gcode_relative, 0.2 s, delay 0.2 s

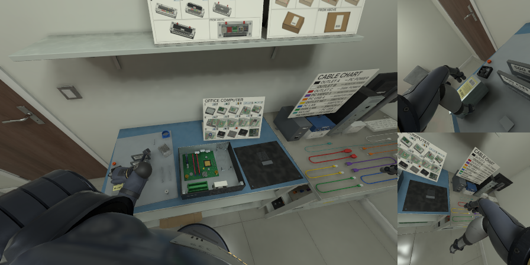R 409 -410 434, 0 0 -100, 100 0 0, 96, tips 15 -12 123, 21 106 124, 4 106 125, -13 107 122, -28 104 102. L 228 481 116, -7 27 -96, 27 -92 -28, 67, tips 15 -5 124, 24 -87 125, 6 -88 125, -10 -40 66, -21 -39 60. Base. Camera 122 29 787, 60 24 -76, 37 -93 0

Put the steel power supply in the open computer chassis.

T2 G91 G1 X-11.3 Y6.2 Z-0.6 A0.3 B0.2 C4.2 S67.1
